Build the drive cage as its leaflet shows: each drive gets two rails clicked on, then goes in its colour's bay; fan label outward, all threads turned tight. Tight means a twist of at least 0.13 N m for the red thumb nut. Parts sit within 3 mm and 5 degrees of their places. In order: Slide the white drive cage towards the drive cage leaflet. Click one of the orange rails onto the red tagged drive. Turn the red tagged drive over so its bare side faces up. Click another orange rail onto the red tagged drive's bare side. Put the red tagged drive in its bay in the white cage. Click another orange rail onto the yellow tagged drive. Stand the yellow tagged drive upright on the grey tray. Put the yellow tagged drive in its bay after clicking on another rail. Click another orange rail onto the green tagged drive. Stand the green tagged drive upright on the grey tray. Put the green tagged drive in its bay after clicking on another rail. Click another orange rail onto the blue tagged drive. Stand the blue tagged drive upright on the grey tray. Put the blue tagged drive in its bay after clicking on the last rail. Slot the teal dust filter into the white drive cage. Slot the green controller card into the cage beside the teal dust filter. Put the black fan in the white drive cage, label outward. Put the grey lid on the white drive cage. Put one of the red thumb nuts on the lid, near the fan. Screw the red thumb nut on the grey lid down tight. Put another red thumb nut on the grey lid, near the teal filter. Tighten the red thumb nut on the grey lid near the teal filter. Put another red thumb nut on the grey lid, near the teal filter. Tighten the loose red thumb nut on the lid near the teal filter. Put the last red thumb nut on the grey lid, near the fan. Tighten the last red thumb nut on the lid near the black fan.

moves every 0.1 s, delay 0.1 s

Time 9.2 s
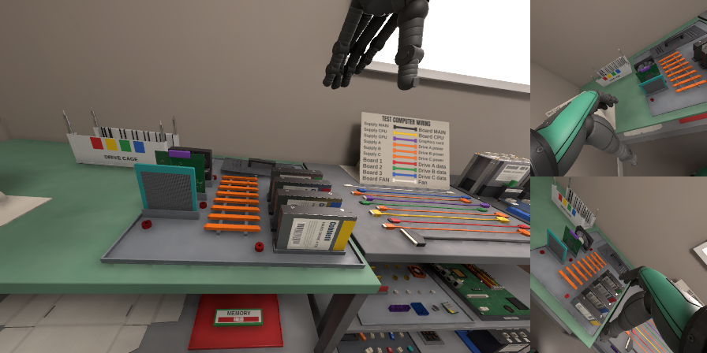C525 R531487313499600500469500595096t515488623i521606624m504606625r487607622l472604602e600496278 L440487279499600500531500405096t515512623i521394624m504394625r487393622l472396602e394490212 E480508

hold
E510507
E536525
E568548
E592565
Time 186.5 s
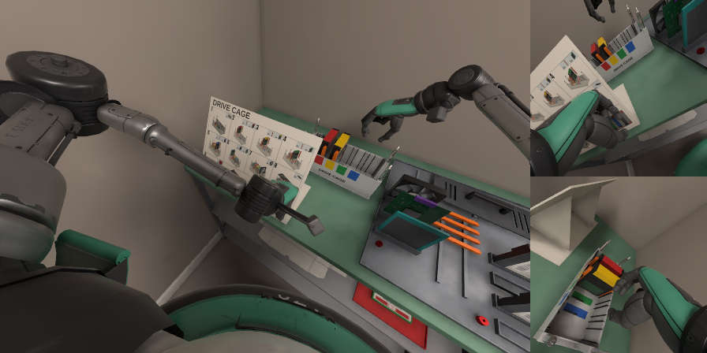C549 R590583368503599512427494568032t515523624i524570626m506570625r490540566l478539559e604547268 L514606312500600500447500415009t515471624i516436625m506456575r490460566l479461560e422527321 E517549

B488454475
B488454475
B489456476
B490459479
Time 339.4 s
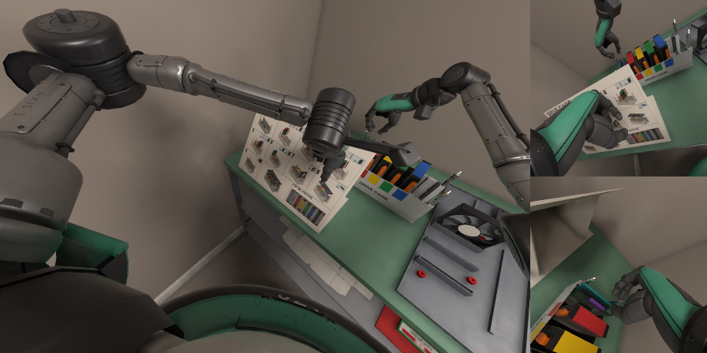C549 R594582375514598517433497574015t514532624i524561625m506562625r490541561l478540555e598554271 L539577322500600500447500415009t515470624i515437625m507456575r490459566l478461559e442517323 E517549

Rr500500502
hold
Rr500499501l501500501
Rr500499501
hold
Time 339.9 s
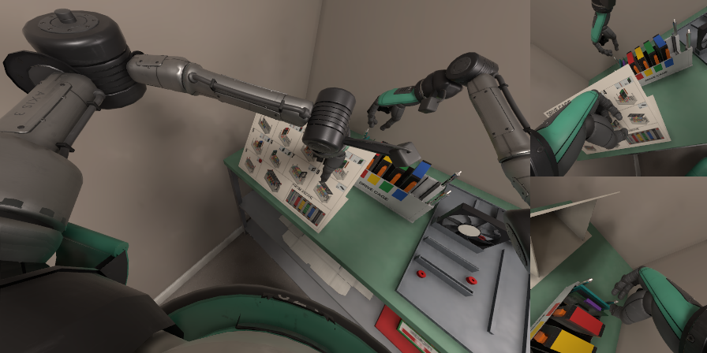C549 R594578375514598517433497574015t515532624i524562626m506562625r490540565l479540559e598553271 L539577322500600500447500415009t515470624i515437625m507456575r490459566l478461559e442517323 E517549

Rr500500501l500499501
Rt500495501i500506501m500497498
Rt500482503i498521503m499486485
Rt500467501i495534501m499482468
Rt501463498i492535497m500488459
Rt501472496i495523495m501496469
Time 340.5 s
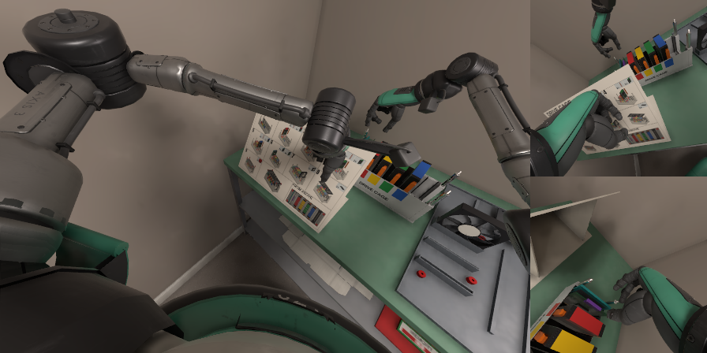C549 R594578375514598517433497574035t514515627i522582629m505548609r490540566l479539560e598553271 L539577322500600500447500415009t515470624i515437625m507456575r490459566l478461559e442517323 E517549

Ri496511496m501499484
Ri498505498m501498493
Rm500500495
R501499498500501500500t499502501i499497501
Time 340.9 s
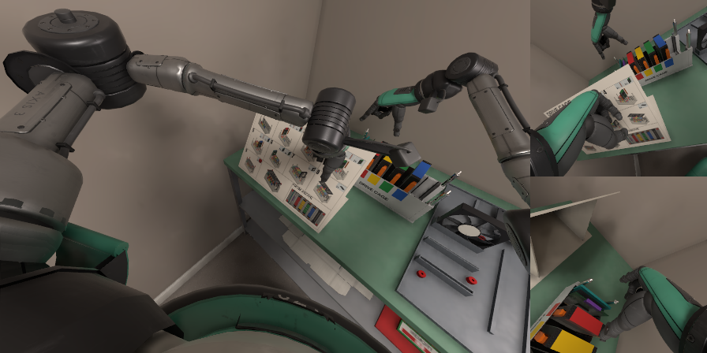C549 R594578375514598517433497574069t515488623i516602625m506543578r490540566l479539560e598553271 L539577322500600500447500415009t515470624i515437625m507456575r490459566l478461559e442517323 E517549

R505500493501505500500t500508502i500491501m500501498
R512500485502511500500t500513501i500488500
R521500475503518501500t500513501i500490500
R527500468504524501500t500509499i500491499
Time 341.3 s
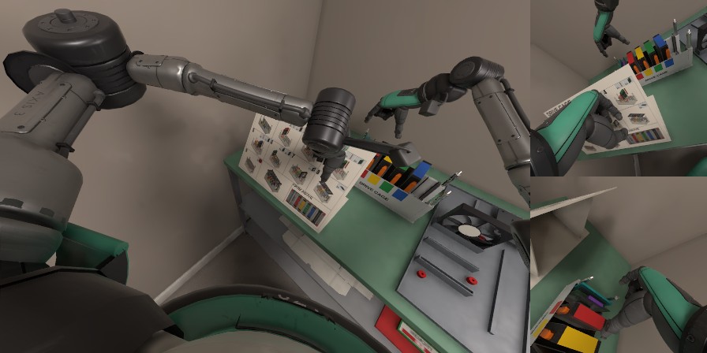C549 R596578372516597517439496579059t515495625i515593626m506544574r490540566l479539560e602556267 L539577322500600500447500415009t515470624i515437625m507456575r490459566l478461559e442517323 E517549

R530500464504527501500t500507499i500488500
R530499464504527501500t500510500i500489500e524506456
R530500465504527501500t500512500i500495500
R530500465504527501500t500511500i500495500
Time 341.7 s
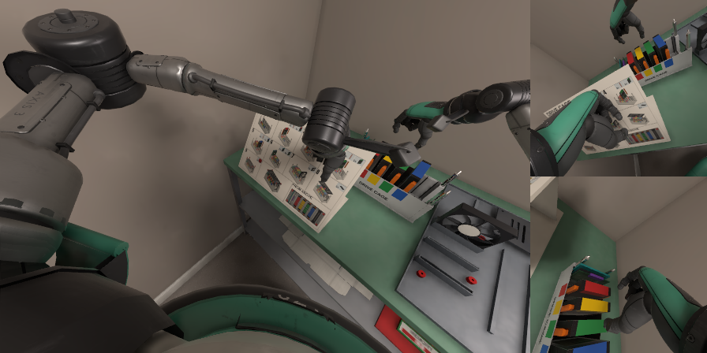C549 R609578357521596516474490596040t515507624i515580625m506544574r490540566l479539560e612561248 L539577322500600500447500415009t515470624i515437625m507456575r490459566l478461559e442517323 E517549

R530500465504527501500t500501500i500496500
R531500465504528501500t500504500i501490499m500500498r500500498l500501498
R531501465504528501500t500502500i500499500m500500501r500499500l501500500
R531501465504528500500i500498500m500500501r500499500
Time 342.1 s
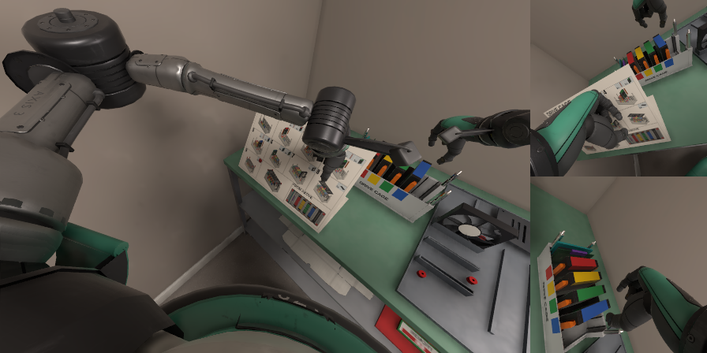C549 R622578342526596514514482597029t515515625i515574625m506544574r490540566l479539559e618561231 L539577322500600500447500415009t515470624i515437625m507456575r490459566l478461559e442517323 E517549

R532502464504528500500t500502500i499504501m500500501r500500501l500500501
R533505463503527501500
R534514463503524501500i500502500
R534523463502520501500
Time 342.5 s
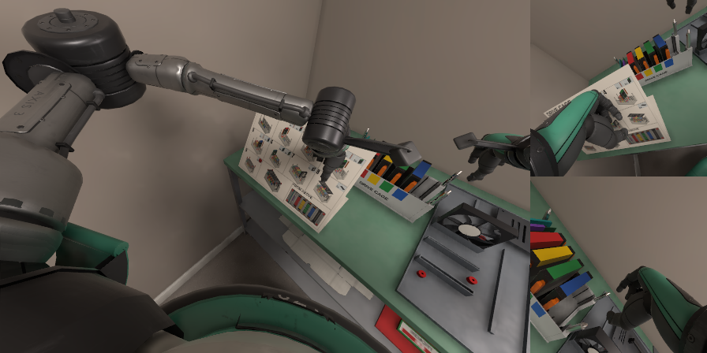C549 R636579325529595509552476582026t515518625i515575626m506543574r490540566l479539559e621558218 L539577322500600500447500415009t515470624i515437625m507456575r490459566l478461559e442517323 E517549

R531533465501513500500
R527538470500507500500
R519533478
R512523485
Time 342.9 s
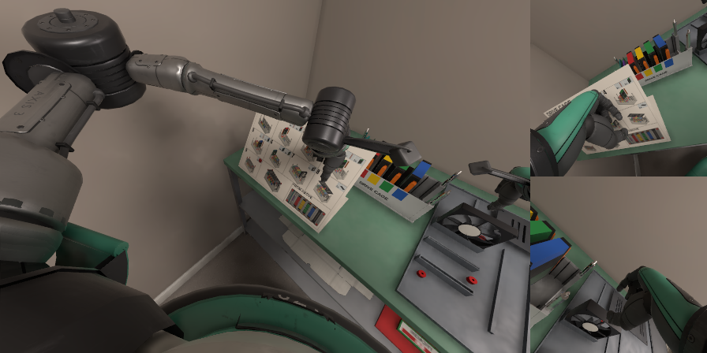C549 R649591311530595506567474569026t515518625i515576626m506543574r490540566l478539560e622551205 L539577322500600500447500415009t515470624i515437625m507456575r490459566l478461559e442517323 E517549

R506512493
R502503498
hold
hold
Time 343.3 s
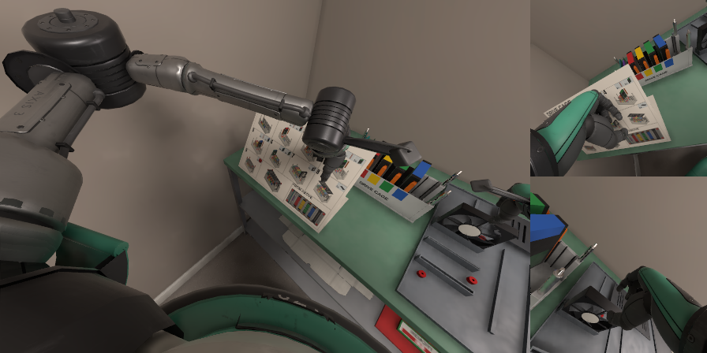C549 R652598307530595505568474569026t515518625i515576626m506543574r490540566l478539560e622550201 L539577322500600500447500415009t515470624i515437625m507456575r490459566l478461559e442517323 E517549

hold
R500507499t500503500i500498500
R501514498t500507499i500493499m500500499r500500499l500500499
R501516498t500502500i500498500m500501500r499500500l501500500
R500515499m500500501
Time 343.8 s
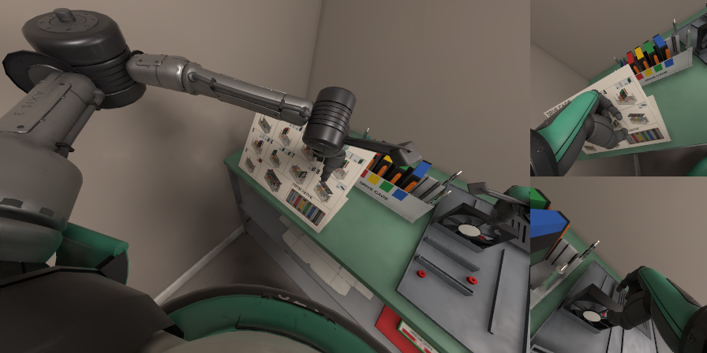C549 R652601306530595505568475569023t515521624i515573625m506543574r490540566l478539559e621551201 L539577322500600500447500415009t515470624i515437625m507456575r490459566l478461559e442517323 E517549

R500513500m500500501r500500501
R500510500
R499506500t500499500
R500501500t500503500i500497500
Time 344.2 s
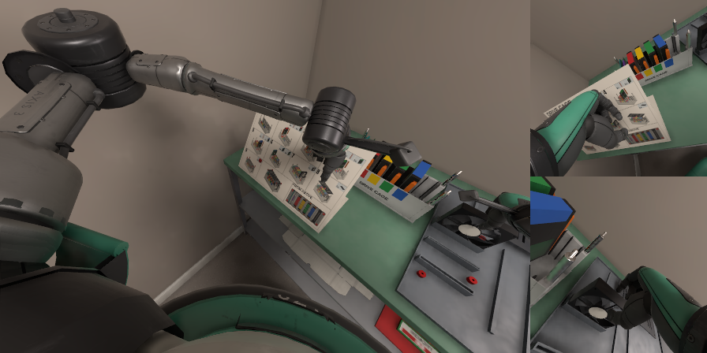C549 R652607306530595505568475569022t515521625i515573626m506544575r490540566l479539559e620555201 L539577322500600500447500415009t515470624i515437625m507456575r490459566l478461559e442517323 E517549

Rt500506500i500495500
hold
Rt500505500i500495500
Rt500505500i500495500
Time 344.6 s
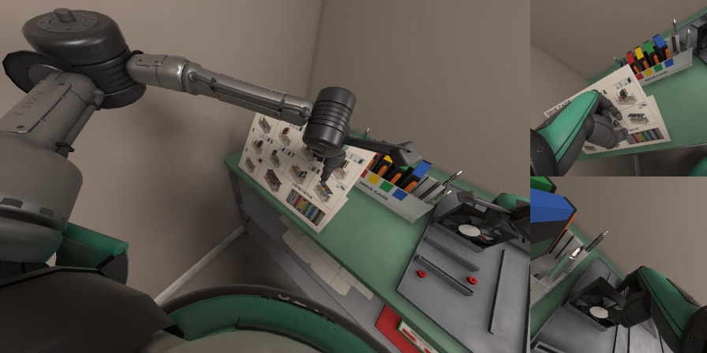C549 R653607306530595505568475569016t515525625i516569626m506544575r490540566l479539560e620555201 L539577322500600500447500415009t515470624i515437625m507456575r490459566l478461559e442517323 E517549

Ri500495500
Rt499500500i500499500
Rt500505498i500494498m500500499r500500499
Rt501511497i501489497m500500497r500500497l500500497
Rt502515496i502486496
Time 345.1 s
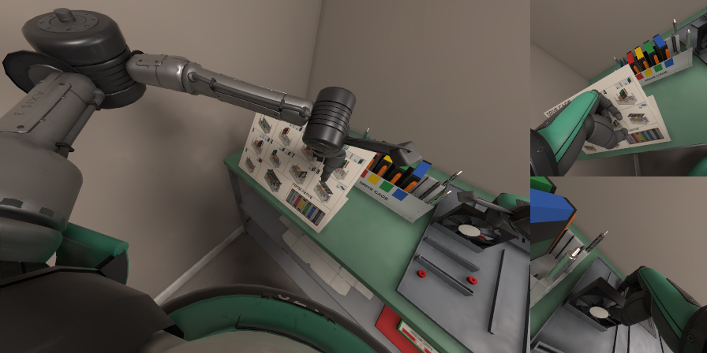C549 R653607306530595505568475569012t515528625i516566626m506544574r490540566l479539560e620555201 L539577322500600500447500415009t515470624i515437625m507456575r490459566l478461559e442517323 E517549

R500499500t501514496m500500497r500500497
R500495500t501515496i502486496m500500497r500500497l501500498
R500490500m500500497r500500497l501501498
R500484500m500500497r500500497l501501498
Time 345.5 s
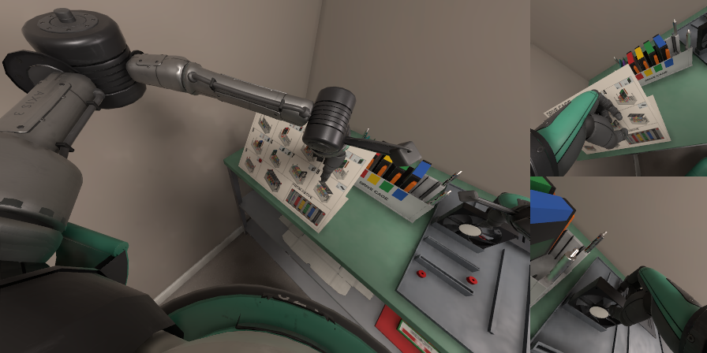C549 R653606306530595505568475569010t515529624i516565625m506544571r490540563l479539556e620555201 L539577322500600500447500415009t515470624i515437625m507456575r490459566l478461559e442517323 E517549

R499481500m500500497r500500497l500500498
R500480499
R500483500m500500497r500501497l500500498
R500490500
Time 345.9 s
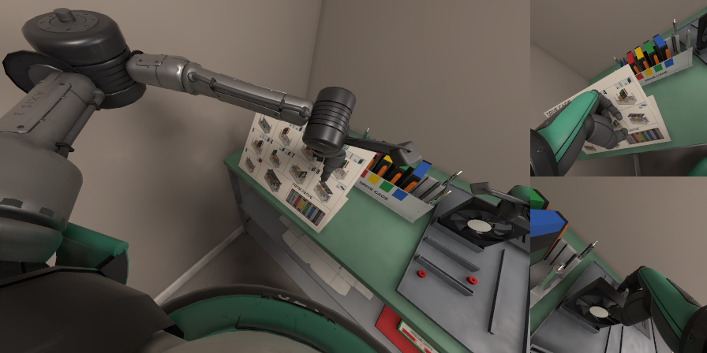C549 R652599306530595505568474569010t515529624i516565625m506544567r490540559l479540554e621551201 L539577322500600500447500415009t515470624i515437625m507456575r490459566l478461559e442517323 E517549

Rm500500497l500501498
hold
R499499500m500501498r499501499l500501499
R499497500
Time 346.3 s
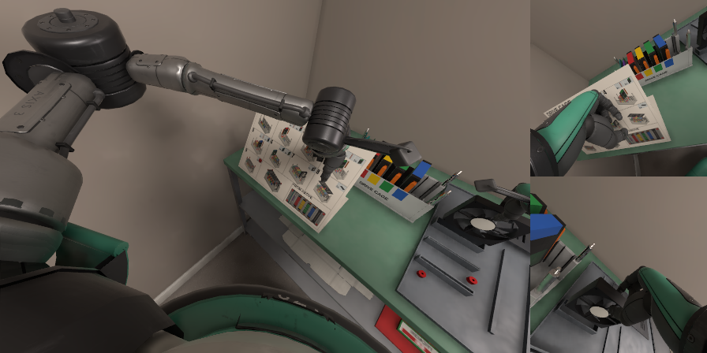C549 R653597306530595505568475569010t515529624i516565625m506544564r490541557l479541552e622549201 L539577322500600500447500415009t515470624i515437625m507456575r490459566l478461559e442517323 E517549

R498489501
R497479503r500502499e504488503
R495464507
R493451509
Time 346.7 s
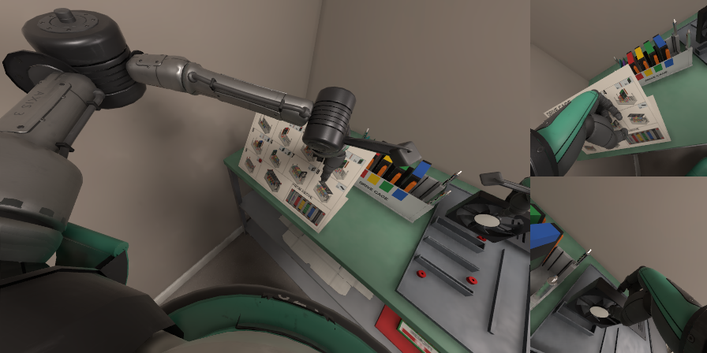C549 R651590307530595505568475569011t515529624i516565625m506545563r490542556l478541551e622547201 L539577322500600500447500415009t515470624i515437625m507456575r490459566l478461559e442517323 E517549

R491446511499498500500
R490447512499496500500
R488453513500489500500
R487462515500481500500
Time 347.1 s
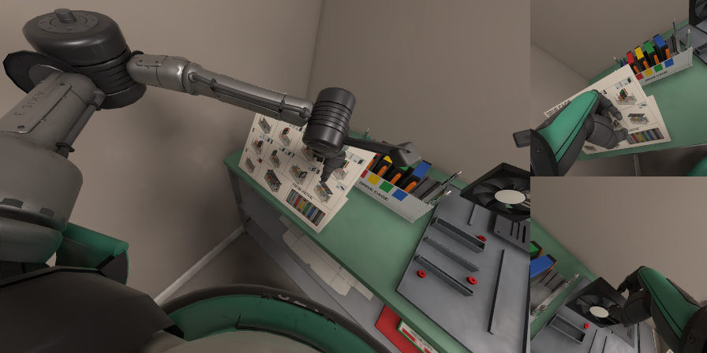C549 R647568312530595506564475572011t515529624i516564625m506545563r490543556l478541551e625542206 L539577322500600500447500415009t515470624i515437625m507456575r490459566l478461559e442517323 E517549

R488477514499475500500
R489490513500473500500e499502496
R489498512500473500500e498511498
R490501512500473501500e499507501
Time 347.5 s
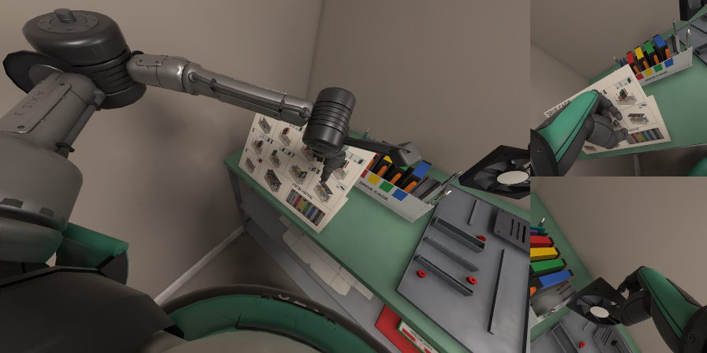C549 R643559318527595515538475589011t515529624i516564625m506545563r490543556l478541551e625539206 L539577322500600500447500415009t515470624i515437625m507456575r490459566l478461559e442517323 E517549

R490500512500473501500e500502503
R491499512500473500500e500505508
R491499512500473500500
R491499513500473500500
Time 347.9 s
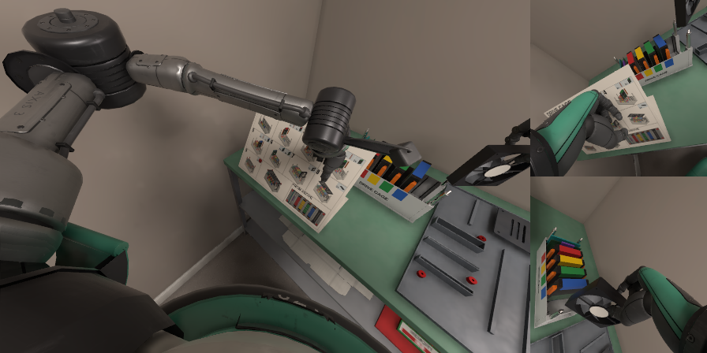C549 R638560324518595524495476597011t515529624i516564625m506545563r490543556l478541551e625541208 L539577322500600500447500415009t515470624i515437625m507456575r490459566l478461559e442517323 E517549

R491499513500473500500
R490499513499472500500
R490500513499472500500
R490499512500474500500
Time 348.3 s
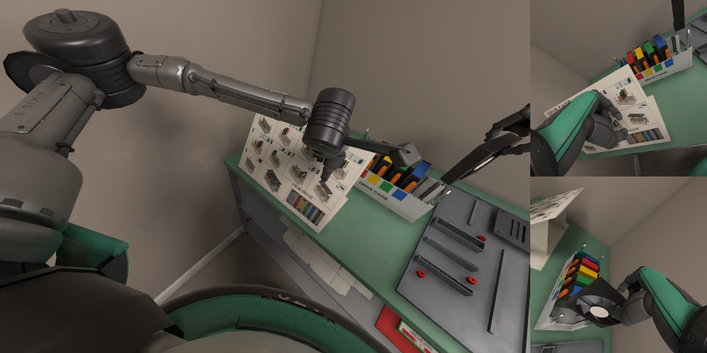C549 R634560329509596528461477589011t515529624i516564625m506545563r490543556l478541551e624549220 L539577322500600500447500415009t515470624i515437625m507456575r490459566l478461559e442517323 E517549

R492498509500480500500
R495498506500486500500
R498499503500493500500
hold
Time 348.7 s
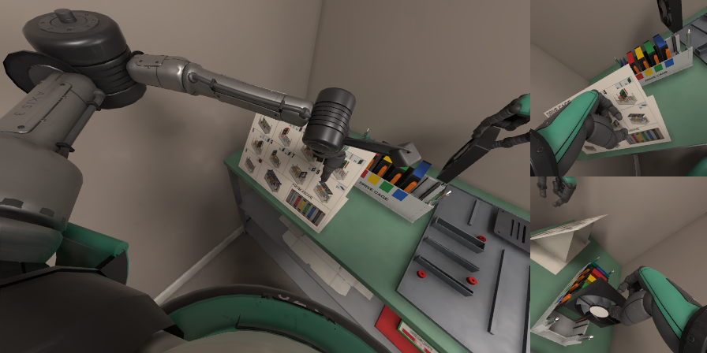C549 R630560334499596529435477573011t515529624i516564625m506545563r490543556l478541551e622552233 L539577322500600500447500415009t515470624i515437625m507456575r490459566l478461559e442517323 E517549

hold
hold
hold
R499505501499500499500
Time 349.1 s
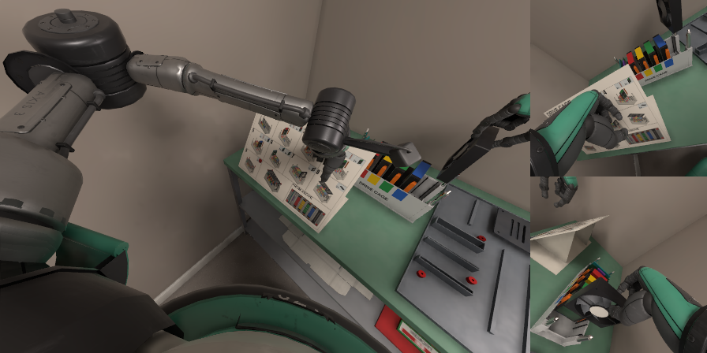C549 R630560334499596529434477572011t515529624i516564625m506545563r490543556l478541551e622552234 L539577322500600500447500415009t515470624i515437625m507456575r490459566l478461559e442517323 E517549

R498512503498500499500
R499520503
R500525501
R500528500500500499500
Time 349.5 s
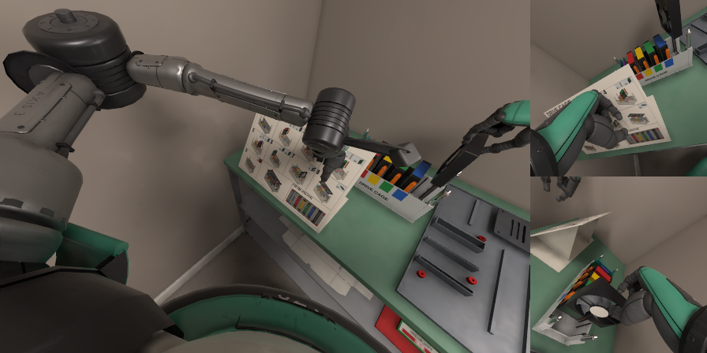C549 R630567335500596527434479572011t515529624i516564625m506545563r490543556l478541551e621553234 L539577322500600500447500415009t515470624i515437625m507456575r490459566l478461559e442517323 E517549

R499527499
R499524499
R499518500
R500510500
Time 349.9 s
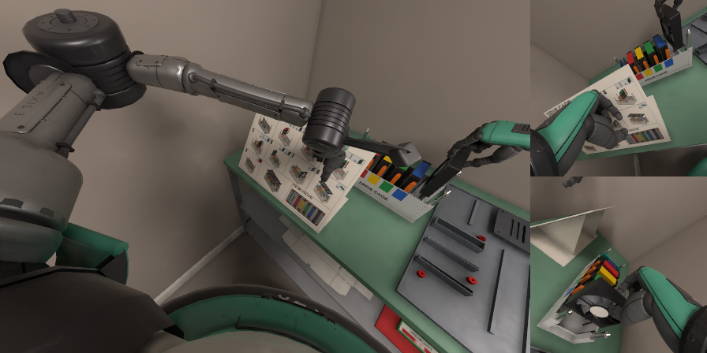C549 R630578335500596527434480572011t515529624i516564625m506545563r490543556l478541551e620557232 L539577322500600500447500415009t515470624i515437625m507456575r490459566l478461559e442517323 E517549

hold
hold
hold
R501500498501500501500
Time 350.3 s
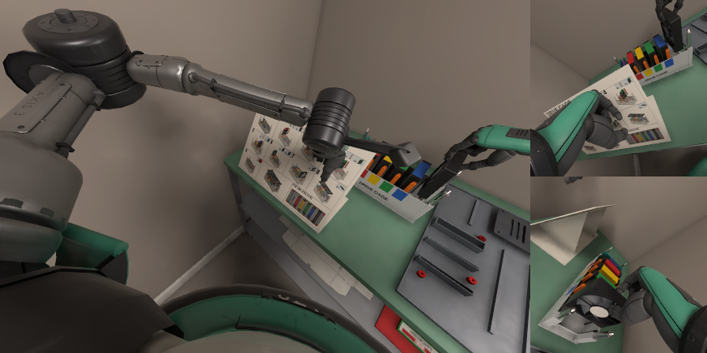C549 R630580335500596527434480572011t515529624i516564625m506545563r490543556l478541551e619558231 L539577322500600500447500415009t515470624i515437625m507456575r490459566l478461559e442517323 E517549

R502501496
R502504496501500501500
R502506498
R501508499
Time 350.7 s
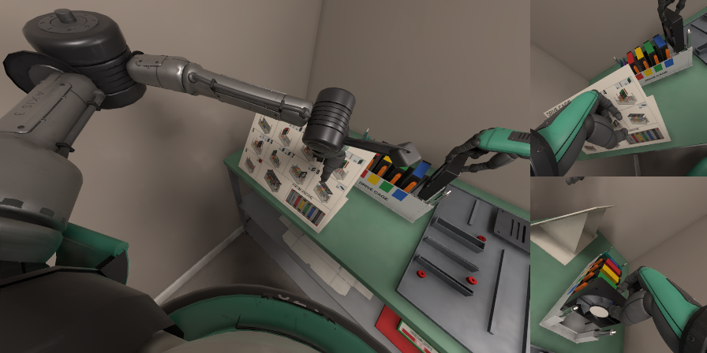C549 R631581334499596529434478572011t515529624i516564625m506545563r490543556l478541551e619559230 L539577322500600500447500415009t515470624i515437625m507456575r490459566l478461559e442517323 E517549

R499508500501500500500
R499508500
R500507500
R500503500
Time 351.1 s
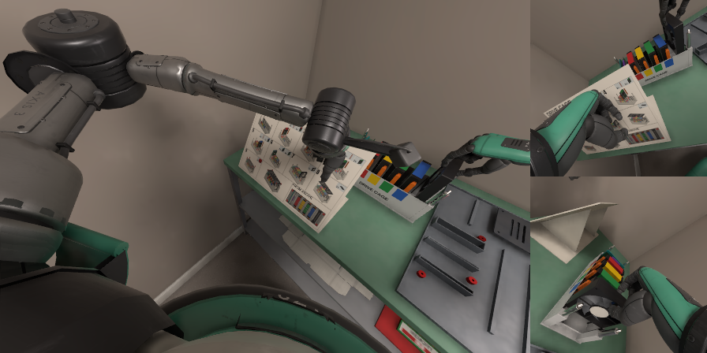C549 R631585334499596530434477572011t515529624i516565625m506545563r490543556l478541551e619560229 L539577322500600500447500415009t515470624i515437625m507456575r490459566l478461559e442517323 E517549

hold
hold
R500506500
R500514500
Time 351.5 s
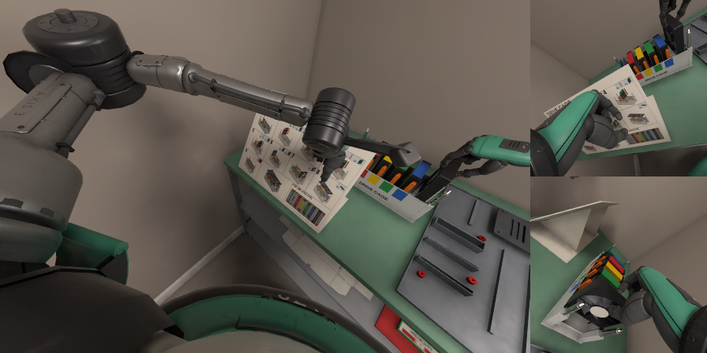C549 R631586334499596530434477572011t515529624i516565625m506545563r490543556l478541551e619561229 L539577322500600500447500415009t515470624i515437625m507456575r490459566l478461559e442517323 E517549

R500521500
R500524499
R499525499
R500523500
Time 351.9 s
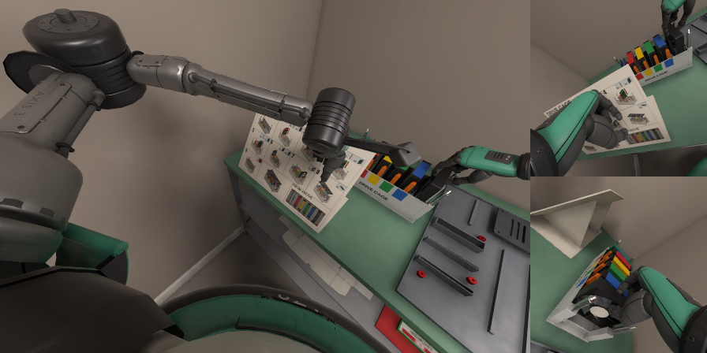C549 R631596334499596529434477572011t515529624i516565625m506545563r490543556l478541551e617563229 L539577322500600500447500415009t515470624i515437625m507456575r490459566l478461559e442517323 E517549

R500519500
R499514500
R499510500
R500507500
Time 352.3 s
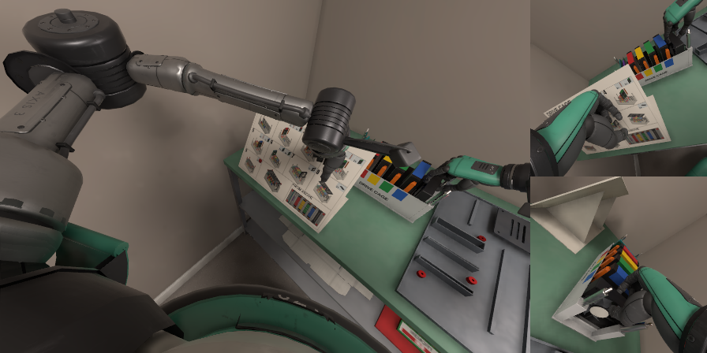C549 R631604334499596529434477572011t515529624i516564625m506545563r490543556l478541551e615566229 L539577322500600500447500415009t515470624i515437625m507456575r490459566l478461559e442517323 E517549

R500504500t502515495i501487496l500501500
hold
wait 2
Rt501508498i501494498
R499499500500501501500t500500501i500499500
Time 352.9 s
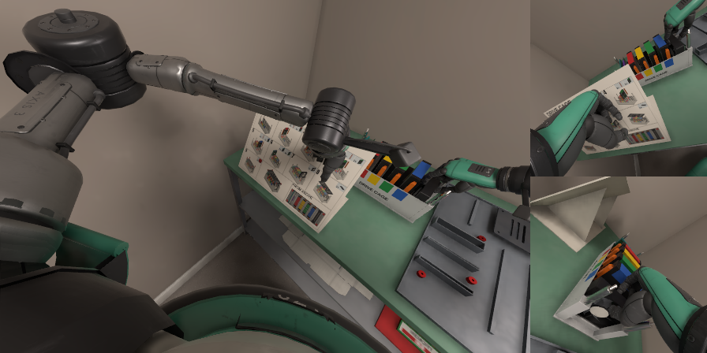C549 R631606334499596529434477572010t515529624i515564625m507545563r490543556l478542551e615567229 L539577322500600500447500415009t515470624i515437625m507456575r490459566l478461559e442517323 E517549

Rt500499500i500501500
R500498500500499500500t500499500i500502500
R500491500t500499499i500502500e504494499
R500484499t500498500i500503500
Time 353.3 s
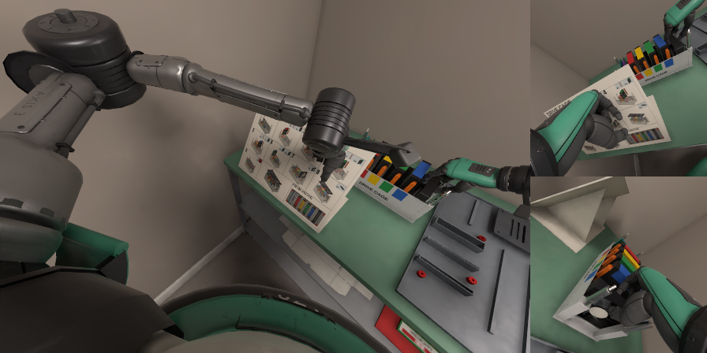C549 R631605334499596529435477572014t515527625i515566625m507545563r490543556l478542551e615567229 L539577322500600500447500415009t515470624i515437625m507456575r490459566l478461559e442517323 E517549

R500478499i500502500
R500474500m500499503r500499502l500499501
R500473500m500499506r500496504l501498504
R500473499r500499505l500499503
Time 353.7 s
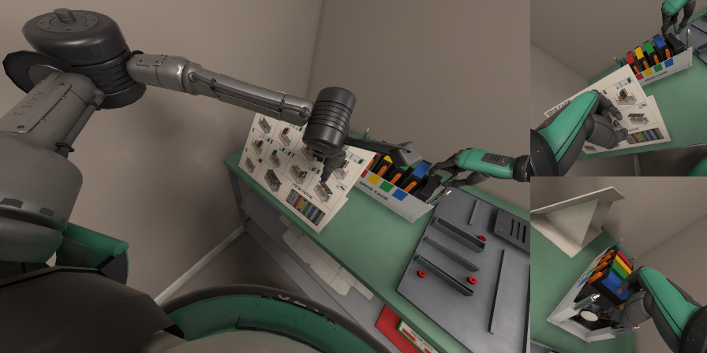C549 R631596334499596529434477572017t515525625i515569625m506545563r490543556l478542551e617563229 L539577322500600500447500415009t515470624i515437625m507456575r490459566l478461559e442517323 E517549

R500475500m500500506r500499503l501498505
R500479500m500500505r500501504l500500503
R500488500m500500505l500500503
Rm500500502r500501503l500500502
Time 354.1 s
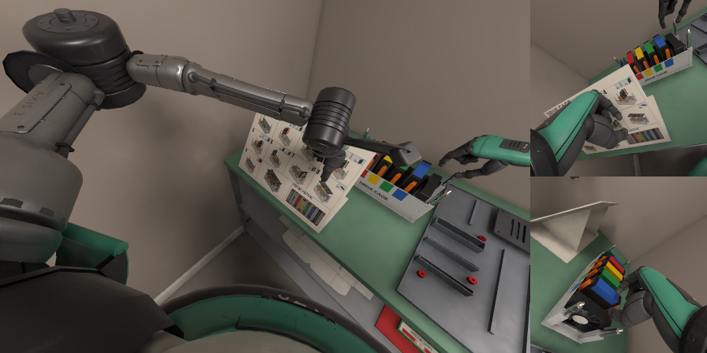C549 R631585334499596530434477572017t515525625i515569625m507543572r490541562l478540557e619560229 L539577322500600500447500415009t515470624i515437625m507456575r490459566l478461559e442517323 E517549

Rm500500502r500500502
hold
Ri500501500r500499501l501500501
Rt500496501i500506502m499500505r500499501
Rt500485502i501516502m498505523
Rt500473501i504527501m497528544r500499501
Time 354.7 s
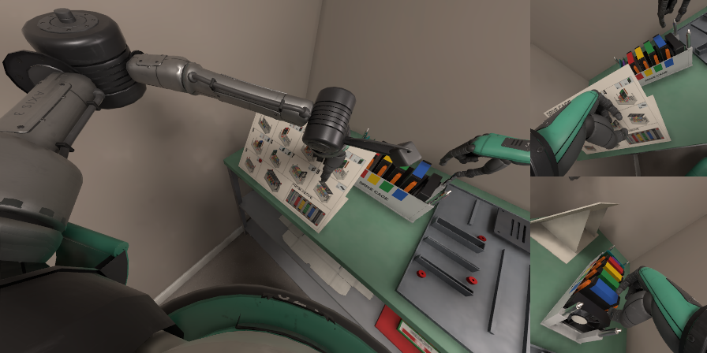C549 R631585334499596529434477572018t515524625i515571626m506543575r490541565l479540559e619560229 L539577322500600500447500415009t515470624i515437625m507456575r490459566l478461559e442517323 E517549

Rt500469498i507525498m500552544r500500501
Rt500477496i504518497m502553527l500499500
Ri505510497m501538508
Rm501518501
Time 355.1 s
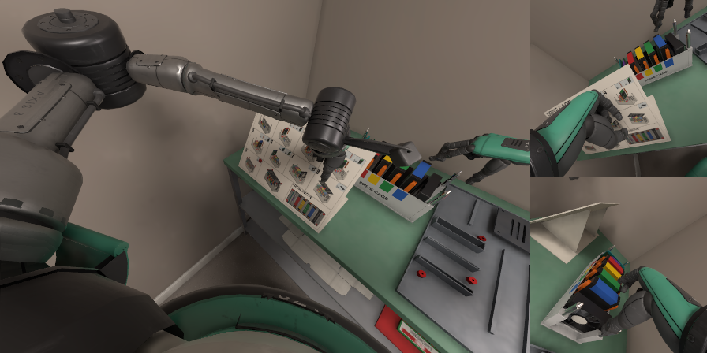C549 R631585334499596529434477572077t515496625i520597627m505579623r490540566l479540559e619560229 L539577322500600500447500415009t515470624i515437625m507456575r490459566l478461559e442517323 E517549

Ri502504499m500508500
hold
hold
hold
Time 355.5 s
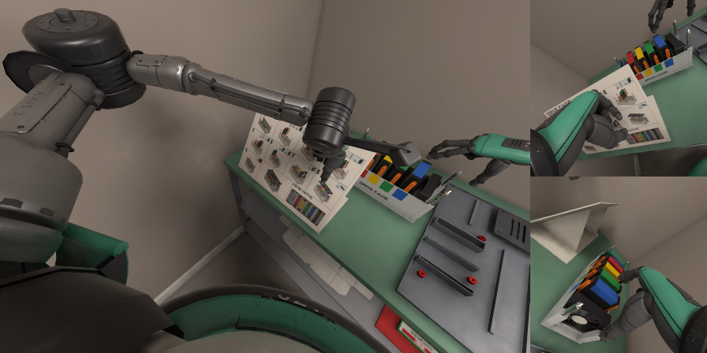C549 R631585334499596529434477572096t515488623i524605625m506606626r490540566l479539559e619560229 L539577322500600500447500415009t515470624i515437625m507456575r490459566l478461559e442517323 E517549

hold
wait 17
R507499495500506500500t500510502i500493501m500495500
R515499489499513501500t500516502i500487501m500490500
R525500482499520503500t500516501i500486500m500489499
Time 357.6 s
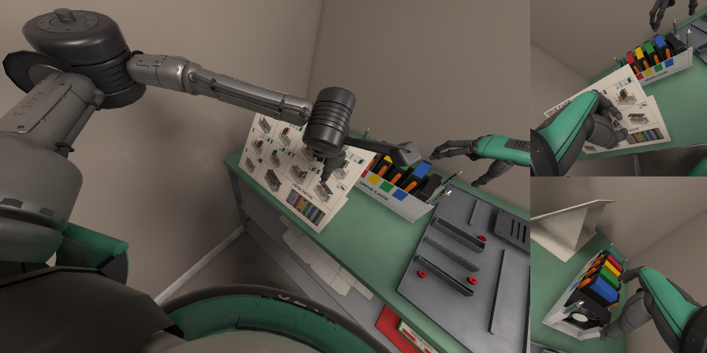C549 R633585332500596529439477576095t515492624i524601625m506604626r490540566l479539559e619560227 L539577322500600500447500415009t515470624i515437625m507456575r490459566l478461559e442517323 E517549

R532500477499526504500t500511500i500489500m500489500
R536500475499528503500t500510500i500488500m500488500
R536500476499528503500t500513500i500487500m500488500
R536500476499529503500t500514500i500488500m500488500
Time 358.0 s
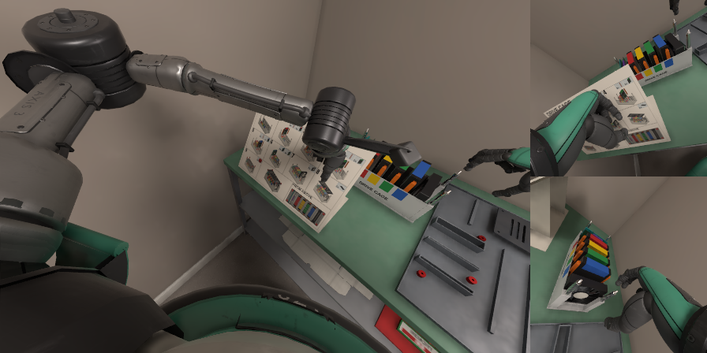C549 R647585322506596526473476593063t515509625i524585625m506589625r490540566l479539559e622555213 L539577322500600500447500415009t515470624i515437625m507456575r490459566l478461559e442517323 E517549

R536499476498529503500t500511500i500488500m500488500
R536499477498529504500t500508500i500495500m500488500
R536500477499529504500t500502500i500495500m500493500
R537500476498529503500t500503500i500497500m500495500
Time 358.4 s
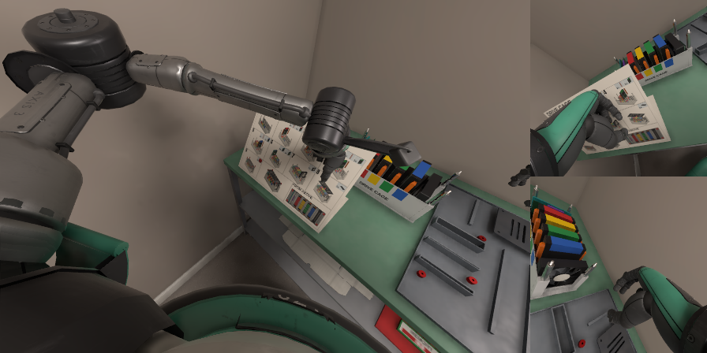C549 R663584312510597521516477596036t515522625i524572625m506574625r490540566l479539559e623547202 L539577322500600500447500415009t515470624i515437625m507456575r490459566l478461559e442517323 E517549

R538500476498529503500i500498500m500499500
R538500476498529503500t501508498i500496499m500496499r500500498l500501499
R538501475498529503500t501502500i500499500m500499500r500500499l500500501
R540506474498529503500t500499500m500499500r499500500l500500501e502494502
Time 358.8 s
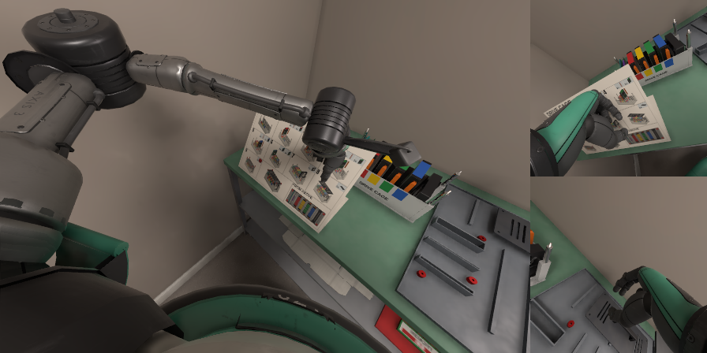C549 R679584301512598515556481581027t515527624i524569625m506570625r490540565l479539559e622547199 L539577322500600500447500415009t515470624i515437625m507456575r490459566l478461559e442517323 E517549

R541514473498528503500r500500501e504490505
R539527474498522502500
R535539476498514501500
R530548479499507501500
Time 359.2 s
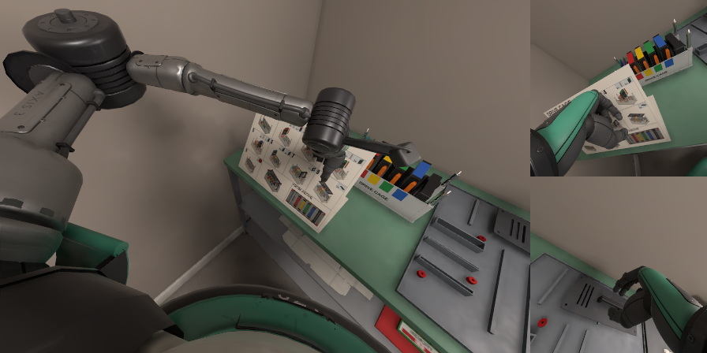C549 R696593290512599509581485556030t515524624i524569625m506570625r490540566l478539560e623544200 L539577322500600500447500415009t515470624i515437625m507456575r490459566l478461559e442517323 E517549

R525550483499503500500
R518542488
R511530493
R505516496
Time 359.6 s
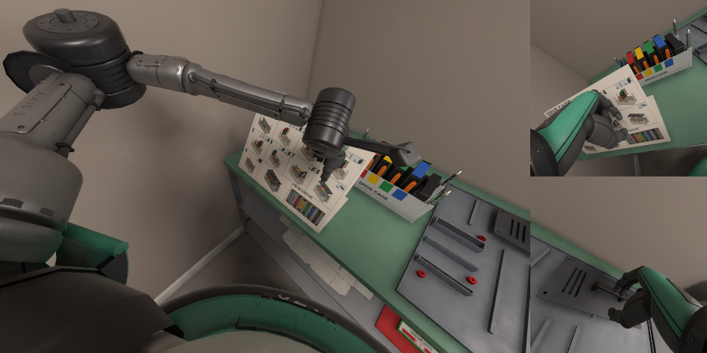C549 R706611283512599507584486552030t515524624i524569625m506570625r490540566l478539560e622551205 L539577322500600500447500415009t515470624i515437625m507456575r490459566l478461559e442517323 E517549

hold
hold
hold
B498498501
B495493505
